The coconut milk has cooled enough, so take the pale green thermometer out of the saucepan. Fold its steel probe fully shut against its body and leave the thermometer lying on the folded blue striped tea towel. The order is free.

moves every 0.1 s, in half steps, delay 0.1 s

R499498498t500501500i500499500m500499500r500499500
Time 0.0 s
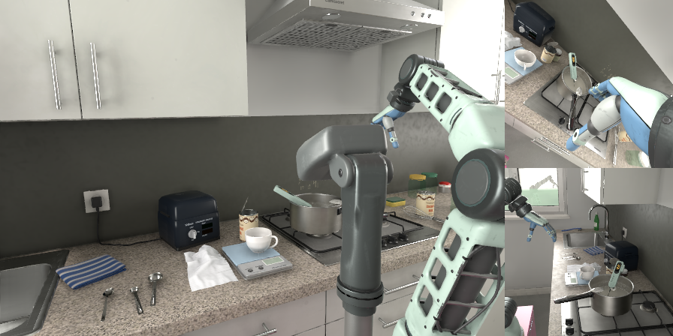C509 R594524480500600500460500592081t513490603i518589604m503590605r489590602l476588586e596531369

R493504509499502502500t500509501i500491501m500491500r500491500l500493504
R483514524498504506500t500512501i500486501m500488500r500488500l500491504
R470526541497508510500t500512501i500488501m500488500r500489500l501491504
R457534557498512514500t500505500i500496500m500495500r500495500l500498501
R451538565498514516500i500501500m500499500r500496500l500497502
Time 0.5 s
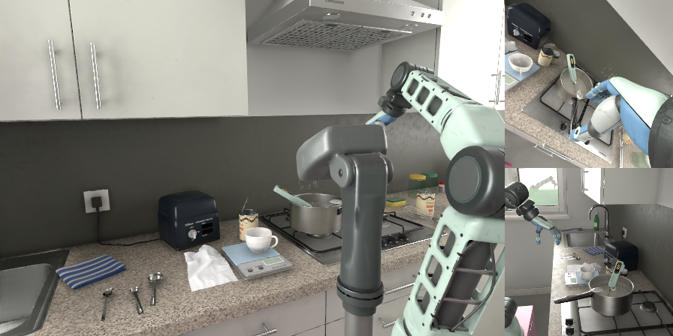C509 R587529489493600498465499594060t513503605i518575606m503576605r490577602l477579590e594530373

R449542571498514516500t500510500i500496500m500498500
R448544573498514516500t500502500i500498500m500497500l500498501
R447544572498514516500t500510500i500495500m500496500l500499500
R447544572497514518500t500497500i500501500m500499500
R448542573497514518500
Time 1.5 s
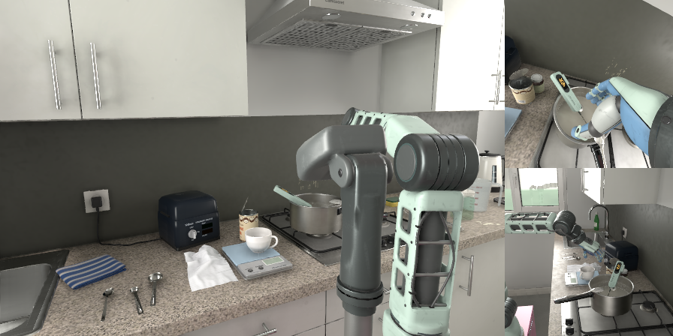C509 R558553530462592498492499600056t513505605i518574606m503574605r490574602l477574592e583526401

R448540575498514516500
R449540571498514516500
R453540566498514516500
R459536549498510514500
R469532529499508510500
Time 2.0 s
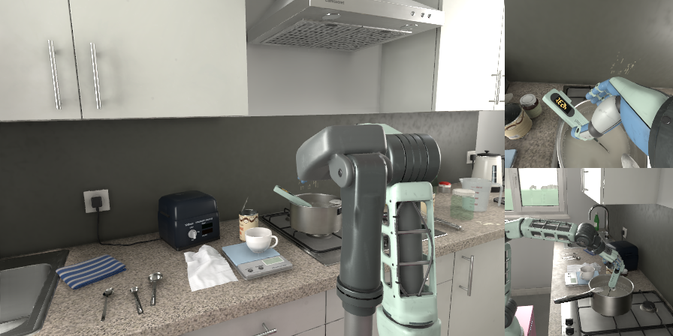C509 R544565548448586500504502600056t513505605i518574606m503574605r490574602l477576591e577527417

R482522514500506506500
R493506502
R499498498
hold
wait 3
R501494496
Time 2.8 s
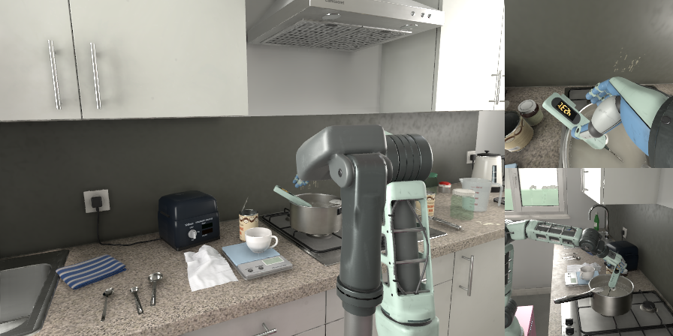C509 R541568550446584501507503600056t513505605i518574606m503574605r490574602l477576591e576527419

hold
hold
hold
R496510499501500498500
R492522500504500495500
R485534500504502495500
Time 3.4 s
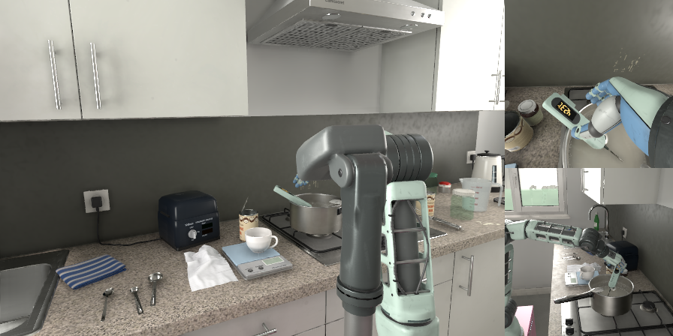C509 R541568550447584502507502600056t513505605i518574606m503574605r490574602l477576591e576527418

R484540500503502497500
R481536501
R484528500
R488520499
R492512498
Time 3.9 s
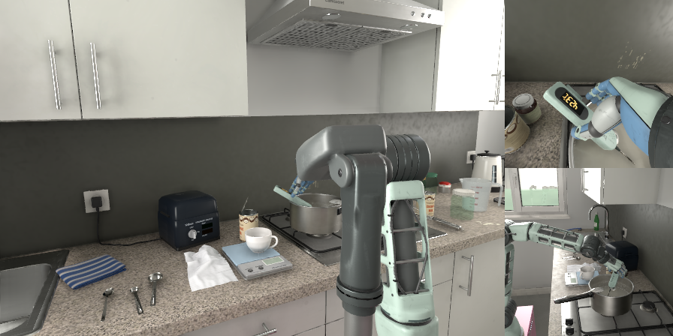C509 R537579551449586504508500600056t513505605i518574606m503574605r490574602l477576591e575527420

hold
R499500498
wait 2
R499498498t500503500i500497500m500496500r500496500l500496500
Rt500504500m500495500r500495500l500495500
R498500499i500497500m500495500r500495500l500496500
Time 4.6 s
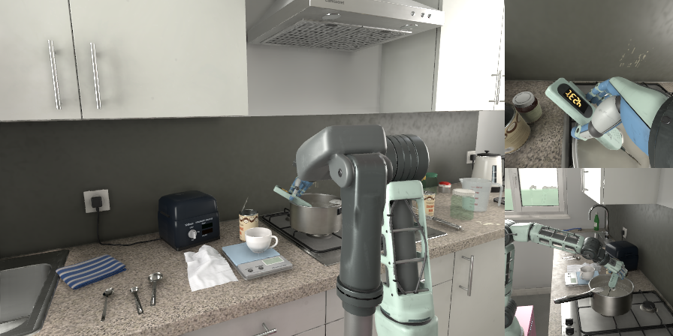C509 R536580551449586504508500600053t513507605i518572606m503572605r490572602l477573592e575527420

Rt500504500i500496500m500495500r500495500l500495500
R501498498t500504500m500495500r500495500l500495500
Rt500504500i500496500m500495500r500495500l500495500
Rt500504500i500495500m500495500r500495500l500495500
Rt500504500i500495500m500495500r500495500l500495500
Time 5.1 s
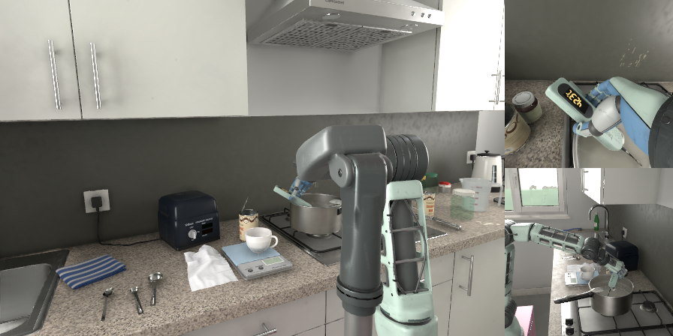C509 R536580551449586504508500600040t513512605i518567606m503564605r490564602l477565592e575527420

Rt500504500i500494500m500495500r500495500l500495500
Rt500505500i500494500m500495500r500495500l500495500
Rt500500499i500493500m500500499r500495500l500495500
R499496498t500508499i500496499m500498499r500495500
R490488499t501520495i500492497m500496498r500498499
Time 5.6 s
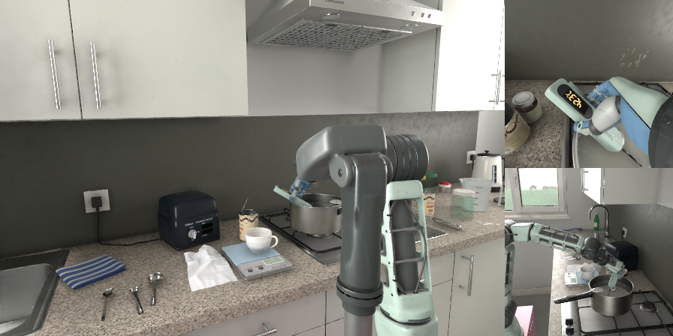C509 R536580551449586504508500600034t512513605i518559606m503560605r490557603l477557592e575527420

R479478500t503532491i500487496m500492498r500496499
R468466503t503532490i499485496
R460456503500498500500i499484495m500491497l500499500
R455438498501492502500t502530490i499483495r501495498
R455424490503484505500m501490497r501494498
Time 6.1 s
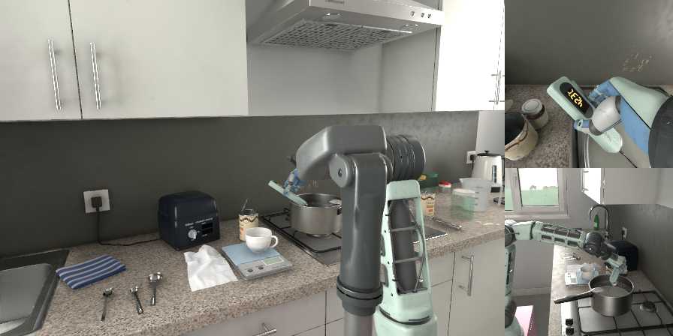C509 R528573552449586503506500600031t514516604i517560605m503559605r489558603l477556592e573528422

R461414475502476507500t501530490r501495498
R467412462502472509500
R468412450503470511500
R464420442503470511500
R458430434501470511500t500530490m500491497r500496499
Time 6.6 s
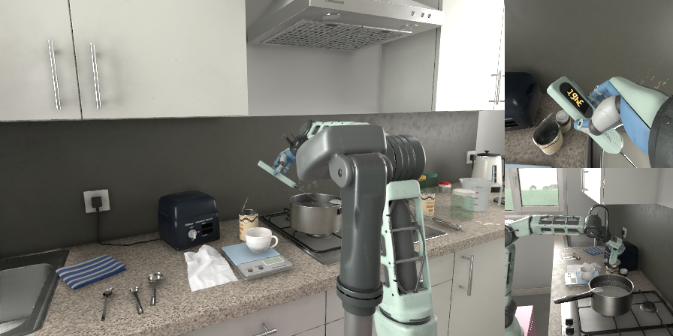C509 R518550543443582492483498598031t514516605i517560605m504559605r490557602l477555592e574527419

R453440431501470511500
R448450425503470511500
R443462422504470509500
R439476421504470509500
R435486420501470511500
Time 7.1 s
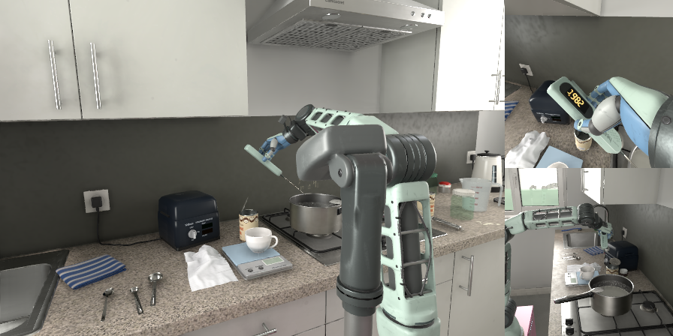C509 R503537523440576477456493590031t514516605i517560605m503559605r489557602l477555592e576526413

R433498421501470511500
R432506423503470511500
R430514424503470511500
R428522430502470509500t499530490
R428526432502470509500
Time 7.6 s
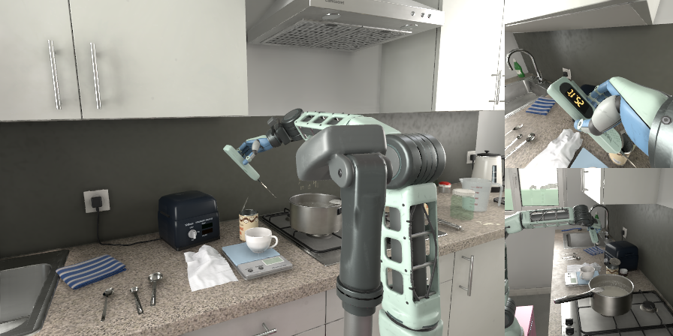C509 R487538504441571463436486576031t514516605i517560605m503559605r489557602l477555592e577526409

R427530434501470511500
R425532435503470511500
R425534440504470509500
R423536441504470509500
R422538443501470511500
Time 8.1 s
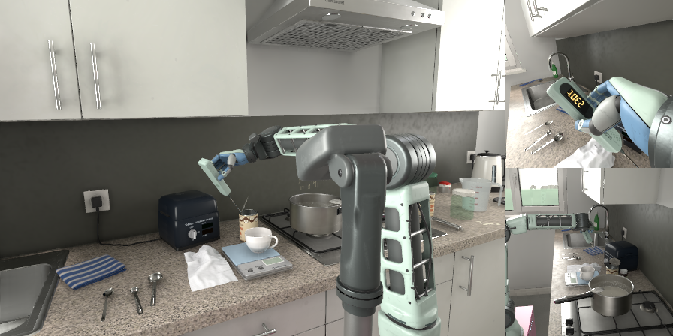C509 R466547485447567448419478554031t513516605i517560605m503559605r489558602l477555592e573526411

R422540445501470511500
R419540446501470511500
R421538449504470509500
R420538453504472509500
R416538452501472511500
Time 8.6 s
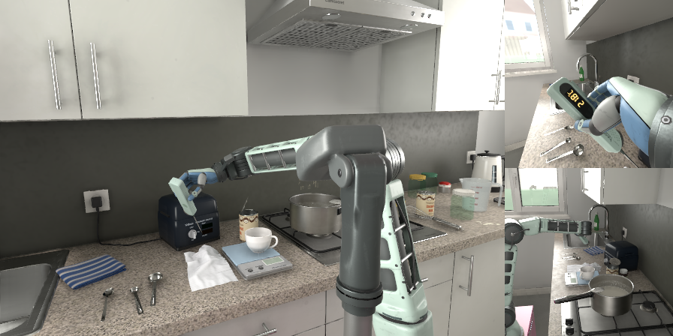C509 R443559469459564435409468526031t513516605i517560605m503559605r489558602l477555592e559530424

R415536453501470511500
R410534456503470511500
R411532461503472511500
R407530460501470511500e411546550
R406526463502470509500
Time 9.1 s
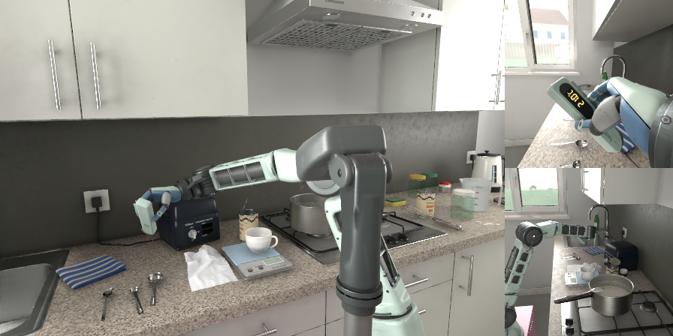C509 R419569457472562426409458500031t513516605i517560605m503559605r489558602l477555592e539539438

R402522464504470509500
R405516469503472511500
R414508474501474511500
R427504480502478509500
R444498484500484506500
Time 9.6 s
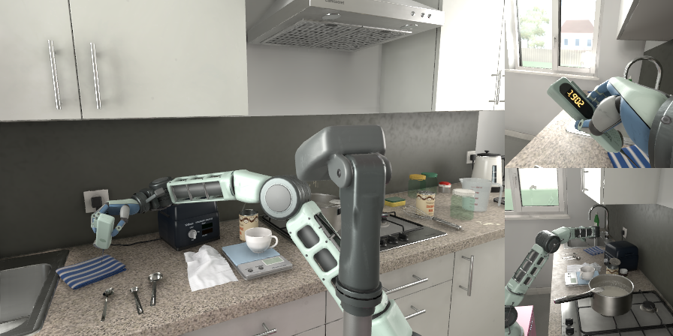C509 R396574449486561422416451477031t513516605i517560605m503559605r489558602l477555592e517555448

R458496488501488504500
R478496496
hold
hold
hold
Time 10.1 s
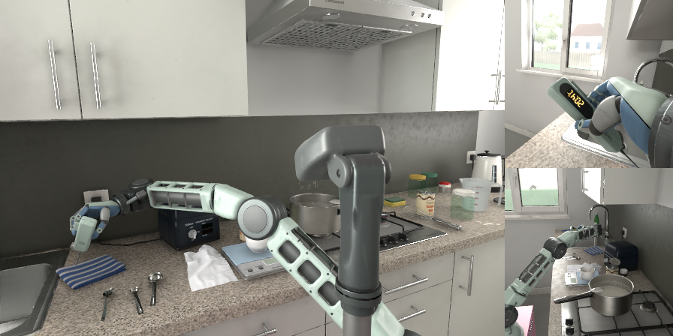C509 R386574447492562422420449468031t513516605i517560605m503559605r489558602l477555592e504568450

Rt499530490i501484496m501490497
R501496498
R511500497
R531506492501502498500
R553508490502504494500
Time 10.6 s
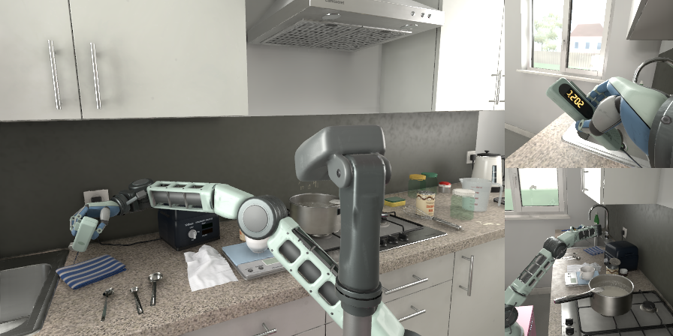C509 R388575447491562422420449469031t511516604i518560605m504559605r489558603l477555592e508564450

R566512485502506492500
R562512486503510490500
R541506489500516484500
R519500493499520475500
R504494495498522470500t502530490i499486496m500490496e512478466
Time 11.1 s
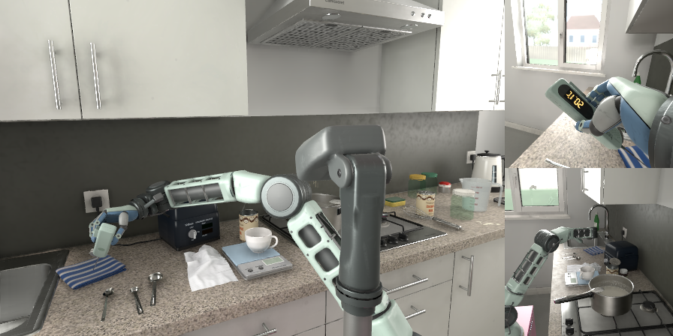C509 R401578444490563423412459477031t511516604i518559605m504559605r489559603l477556592e522550443

R497494497498522470500
R492496498498522470500
R494500500497522472500
R493500502497524472500
R491502504496524470500t503530490l499499500
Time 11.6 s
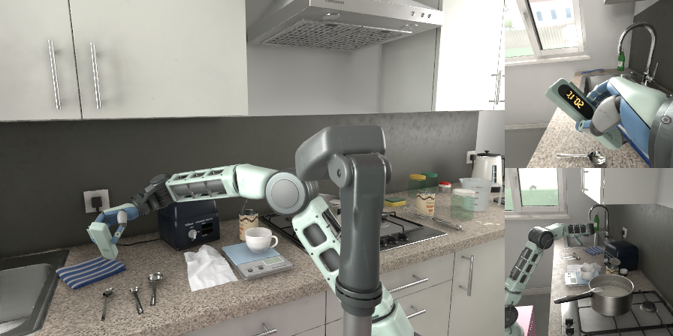C509 R399578444492564423401485498031t511516604i518559605m503559605r489559603l477556592e523547436

R490504506496524470500
R492506506498524470500
R492508508498524470500
R491512510495522472500
R490514512495522472500
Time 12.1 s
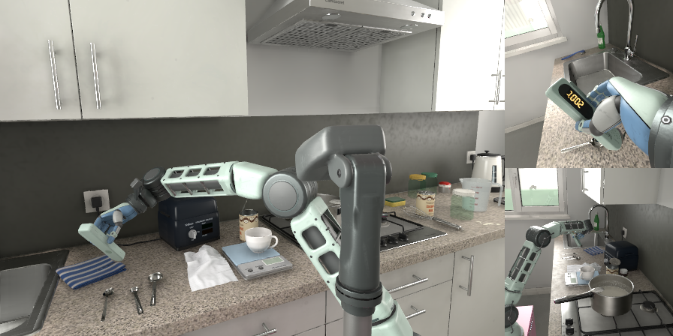C509 R396580446493563423403514521031t511516604i518559605m503559605r489558603l476555592e519547432

R492514514498524470500
R492514514498524470500t504530490i499485496
R491518516498524470500
R493522517496522470500
R493522517498522470500
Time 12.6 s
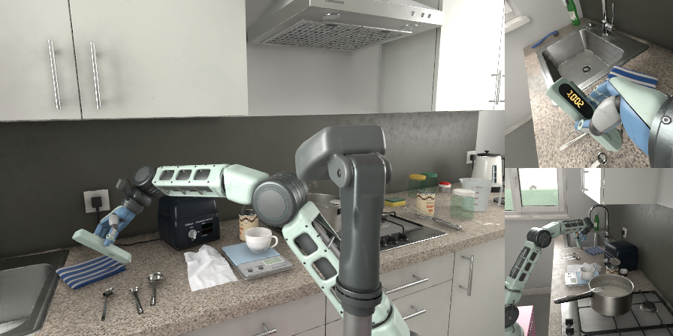C509 R394585450493563423416538538031t513516605i517560605m503559605r489558602l476555592e514550430

R494524521498524470500
R495524517500524471500
R495528519500522471500
R497530520500524471500
R498532522502524471500t501530490r501495498l501500500
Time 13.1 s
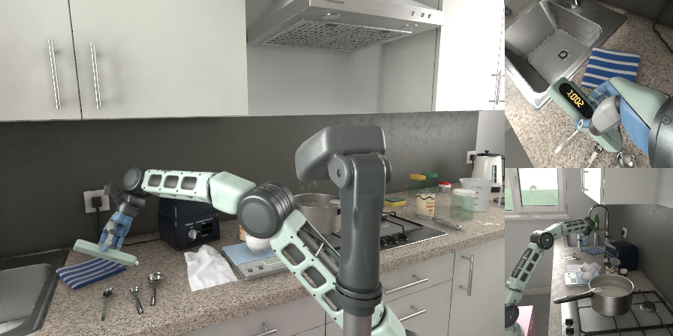C509 R392594457494564423443561555031t513516605i517560605m503559605r489558602l476555592e503559430

R500530521502524471500
R502532523502524471500
R502530521503522474500
R503526519505520476500
R500518515507510483500
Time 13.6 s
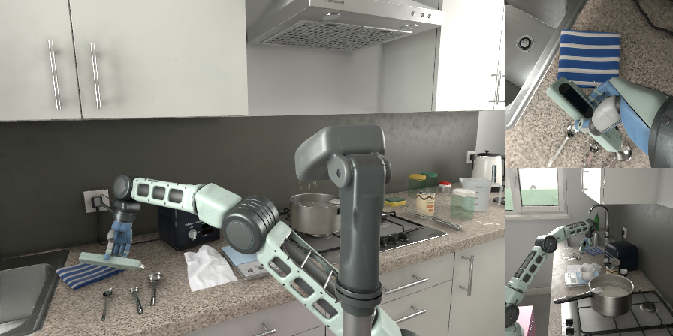C509 R391603463494567426474570566031t513516605i517560605m503559605r490558602l477555592e494569432

R494504507514496496500
R491496504520484503500
R487492503523478506500
R484494504524476509500
R482494503526474509500
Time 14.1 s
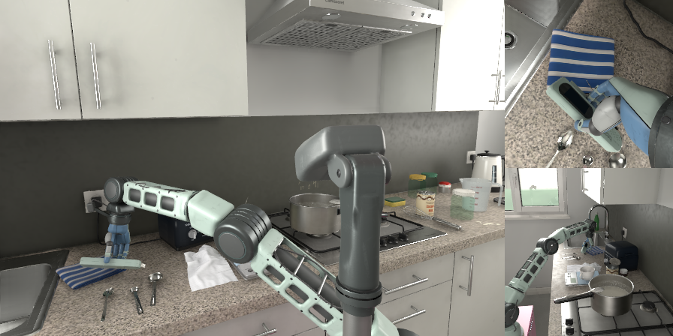C509 R389605466501578438468559574031t513516605i517560605m503559605r490558602l477555592e491571429

R481496503527476508500
R478500504527476508500
R478500504527476508500
R478500506527476508500
R475502508526476509500
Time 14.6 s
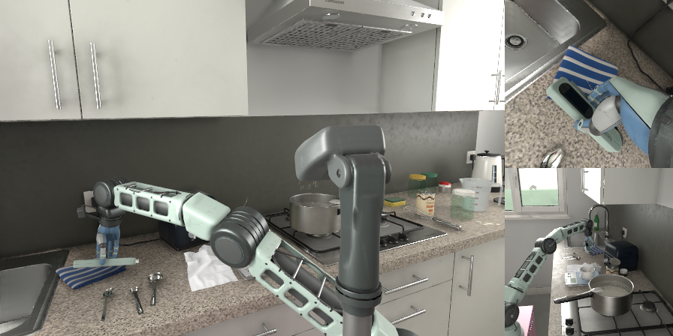C509 R383606468507592460446537576031t513516605i517560605m503559605r490558602l477555592e490572425

R475504508524476509500e493504481
R473504507525476507500
R471506508527476508500
R471506508527476508500
R471506508525478507500
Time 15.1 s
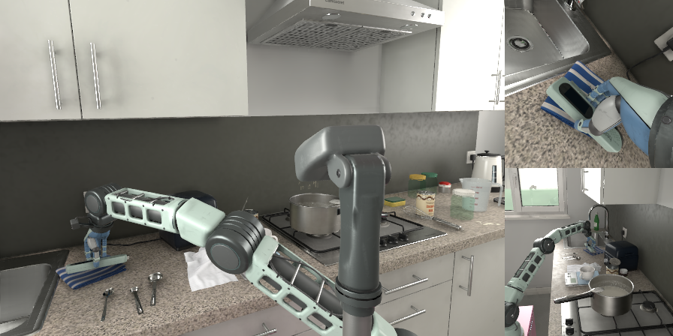C509 R375608471507598483429517569031t513516605i517560605m503559605r490558602l477555592e488573422

R475508509521482508500
R479506507517484507500
R489500503512490503500
R496498501
Rt500530490i500485496r500496499l500499500
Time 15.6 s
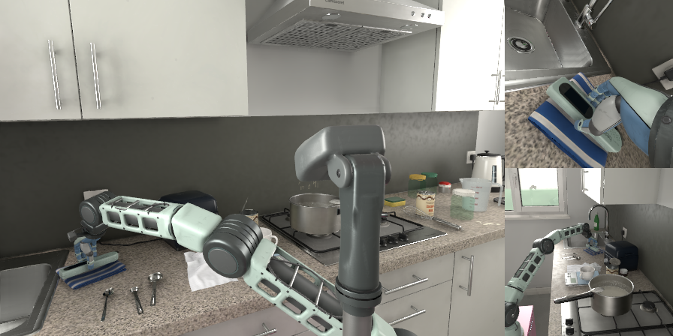C509 R368611474503600501418502558031t513516605i517560605m503559605r490558602l477555592e486575420

hold
hold
hold
hold
R504496499
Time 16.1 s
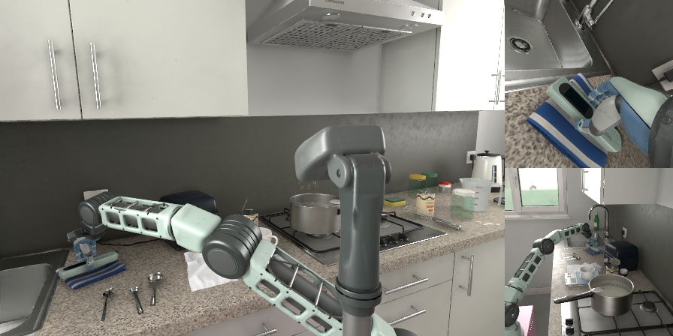C509 R368611474503600502418501558031t513516604i518560605m503559605r490558602l477554592e486575420

hold
R504496499
R502498501500498500500
hold
hold
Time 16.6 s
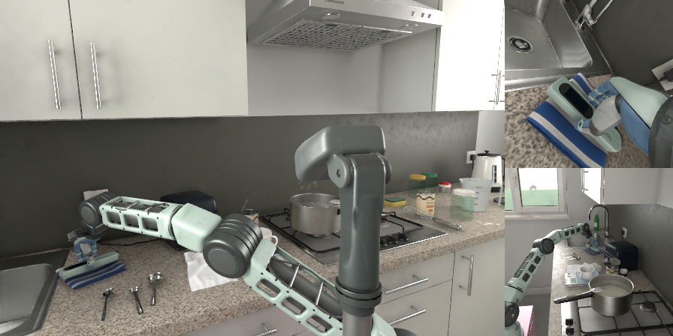C509 R368611474503600502418501557031t513516604i518560605m503559605r490558602l477554592e487575421

R503500497
R504504499
R504508499
R502508499
R501506498
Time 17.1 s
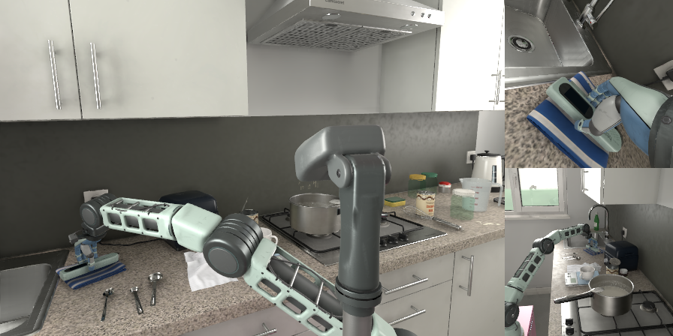C509 R369613474503600501418501557031t513516604i518560605m503559605r490558602l477554592e487574420

R502508499
R502496499
hold
hold
hold
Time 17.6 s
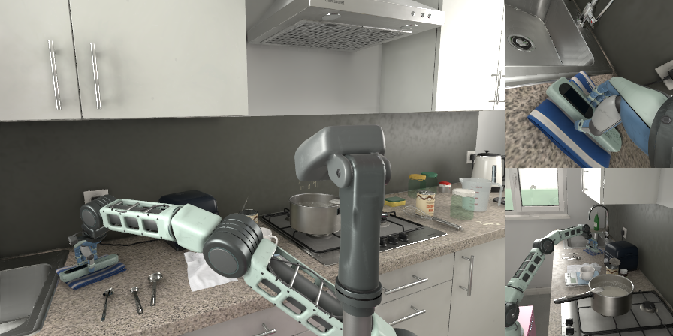C509 R368613474503600501418501557031t513516604i518560605m503559605r490558602l477555592e487574420

hold
hold
Rt500520495i500490498m500493498r500497499
Rt500505500i500498500m500498500r500499500
Rt500499500i500501500m500501500r500501500l500501500
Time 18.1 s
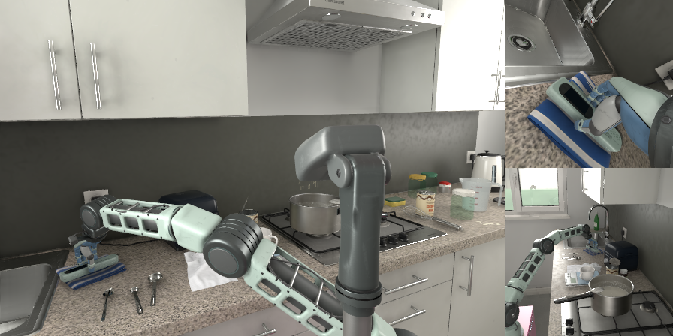C509 R368613474503600501418501557031t513516605i518560606m503559605r489558602l477555592e487574420

Rt500498500i500502500m500502500r500503500l500503500
Rt500498500i500504500m500504500r500504500l500504500
Rt500495500i500505500m500505500r500506500l500507500
Rt500493500i500507500m500507500r500509500l500512500
Rt500496500m500506500l501510500
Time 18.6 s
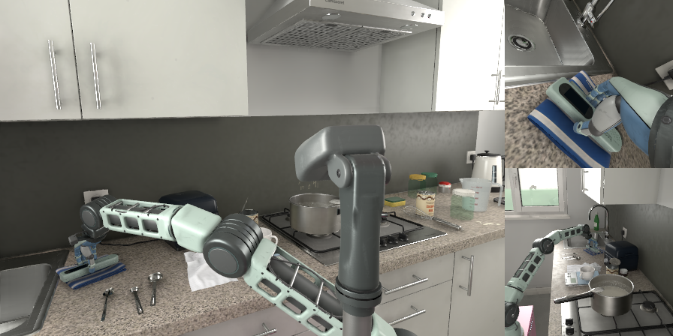C509 R368613474503600501418501557042t513510605i518565606m503564605r489564602l477561592e487574420

Rt500500499l501507500
Rt500502500l500504500
R502492499
R502482499
R504474501
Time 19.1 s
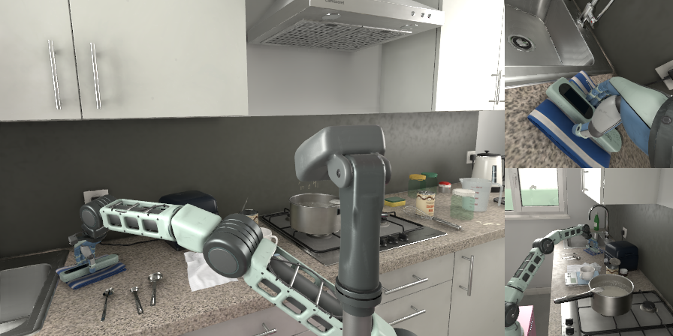C509 R368613474503600501418501557048t513509605i518569606m503569605r489569602l477571592e487574420

R505472504499504502500
R505476505499506502500
hold
hold
hold
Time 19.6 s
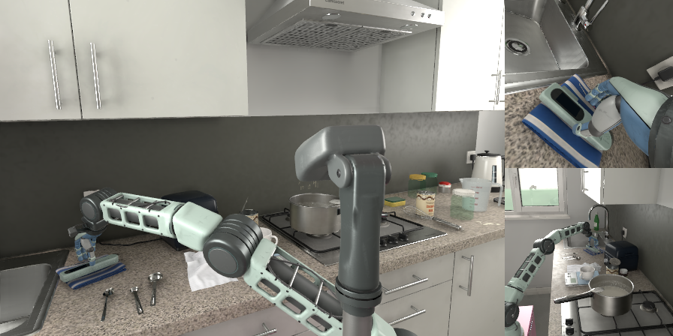C509 R369608475502600501419501559047t513509605i518569606m503569605r489570602l477571592e487575421

R506492508499504502500t500498500i500502500m500502500r500502500l500502500
R508490517499508502500t500490500i500510500m500511500r500510500l500509498
R509492519499510502500t500482499i500515500m500518500r500517500l500514495
R508496517499510502500t500483498i500516498m500517500r500517500
R510498517499510502500l500508496
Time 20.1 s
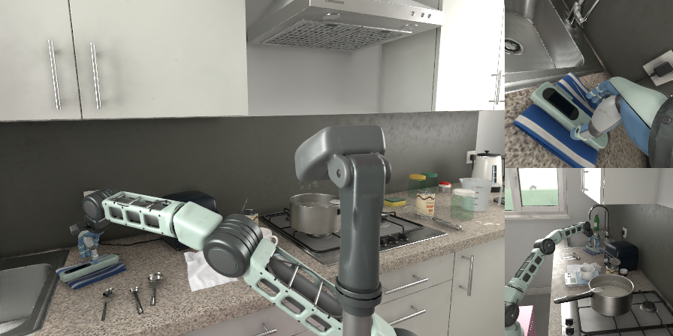C509 R370607478501600500423500564075t513496605i518583606m503583606r489583603l477583589e487575422

R508502515499510502500
R508504508
R505508504499504502500
R503512503
R499514502
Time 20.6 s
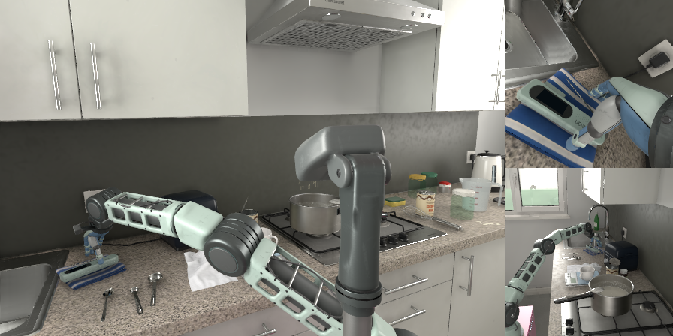C509 R371609481499600500427500568081t513490603i518586605m503590605r489590602l477588586e487575422

R500512500
R500512500
R500508500
R500506500
hold
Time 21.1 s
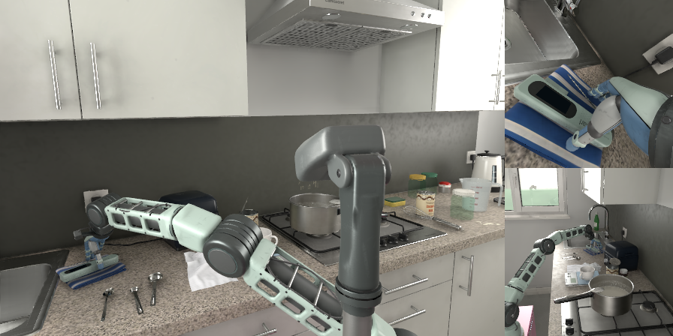C509 R370613482499600500427500569081t513489603i518586605m503590605r489590602l477588586e486575422

hold
hold
hold
hold
hold
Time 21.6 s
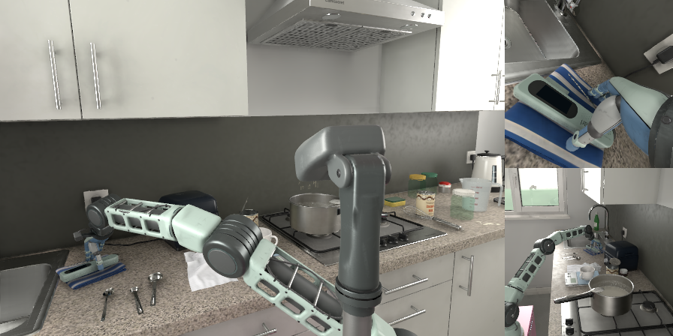C509 R370613482499600500427500569081t513489603i518586605m503590605r489590602l477588586e486575422

hold
hold
hold
hold
hold
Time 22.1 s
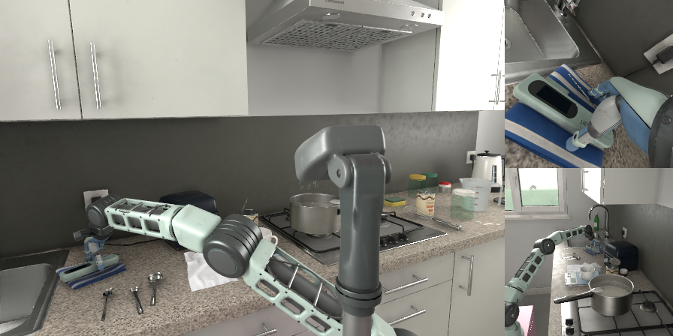C509 R370613482499600500427500569081t513489603i518586605m503590605r489590602l477588586e486575422

hold
R505496497t500514501i500493500m500492500r500492500l500494503
R507496496t500517501i500489500m500488500r500488500l500491505
R508496494t500515501i500490500m500488500r500489500
R508498494t500505501i500490500m500488500r500489500l500493503
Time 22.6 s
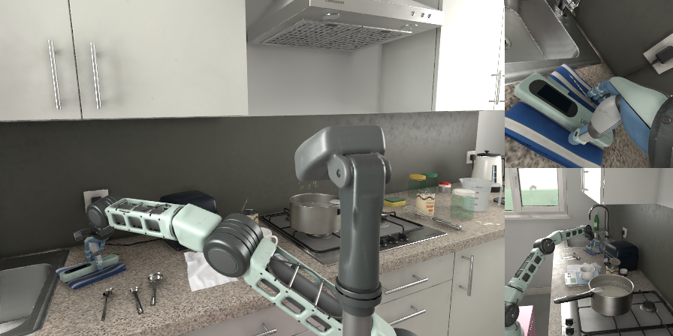C509 R371613482499600500427500569063t513503604i518577606m503580605r489580603l476581589e487574421

R508498494t500498500i500490500m500488500r500489500l500491502
R508498494t500505500i500501500m500502500r500496500l500495501
R508496494t500510500i500502500m500505500
R506494493t500517499i500498500m500501500r500499500l500498500
hold
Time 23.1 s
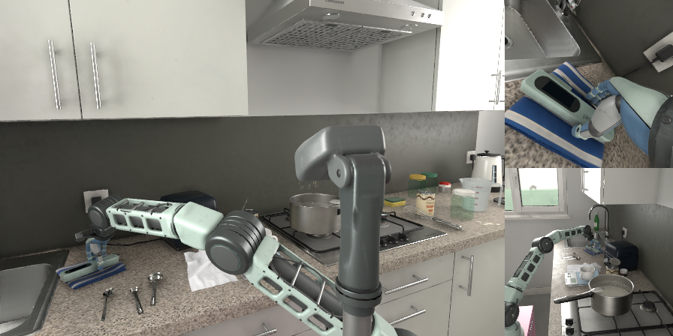C509 R372613480499600500427500569050t513511605i518573606m503575606r489571603l476573592e489572419

Rt501511498i500494499m500495499r500496500l500496500
Rt500509498i500492499m500495499r500498499l500496500
Rt500510498l500496500
Rr500498500
Rt500511498
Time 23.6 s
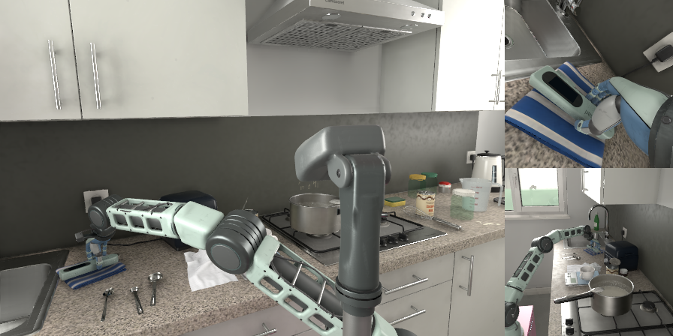C509 R372613480499600500427500569041t513516604i518569605m503570605r489570602l477567592e489572419

Rt500508499i500495500m500498500
Rt500503500i500498500m500499500r500499500
Rt500499500i500501500m500501500r500501499l500501500
Rt500498500i500502500m500502500r500503499l500503500
Rt500497500i500504500m500504500r500504500l500504500
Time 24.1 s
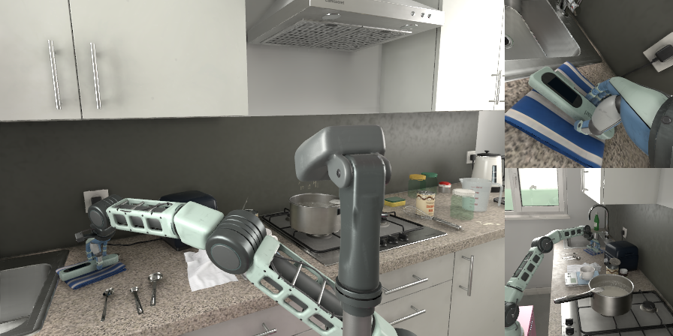C509 R372613480499600500427500569043t513515605i518570605m503570605r489570602l477566592e488572419

Rt500496500i500504500m500505500r500505500l500505500
Rt500489500i500506500m500506500r500506500l501508499
Ri500503500m500503500r500503500
Rt500493500
hold
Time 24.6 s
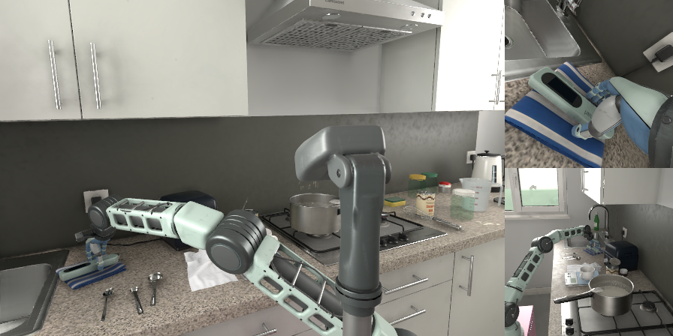C509 R372613480499600500427500569060t513504605i518577605m503577605r489577602l477577591e489572419

R504494499
R504482499t500499500
R502464499
R503442497
R510428494
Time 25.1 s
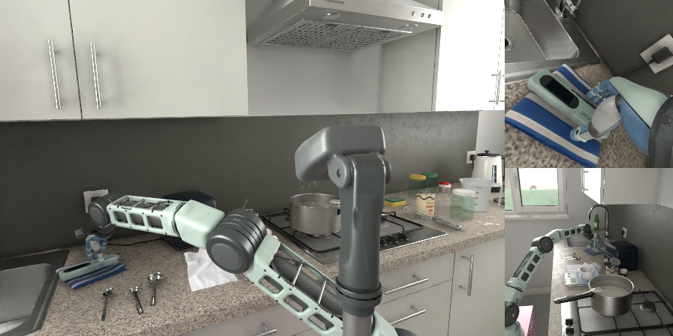C509 R373608480499600500427500569063t513502605i518577605m503577605r489577602l477577591e489572421

R535422487
R558426477
R575434471
R576452472
R565464475
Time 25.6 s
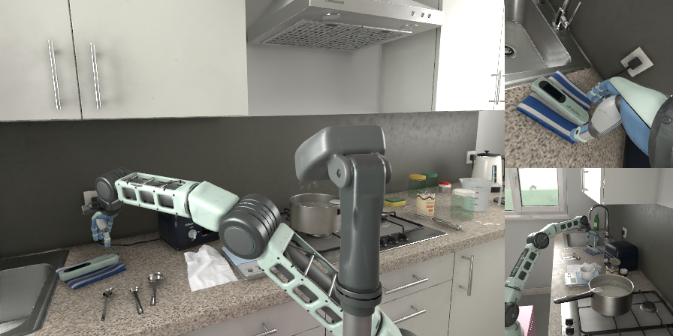C509 R385590475499600500427499569063t513502605i518577605m503577605r489577602l477577591e503556414

R551472481
R529484487
R510492494
hold
hold
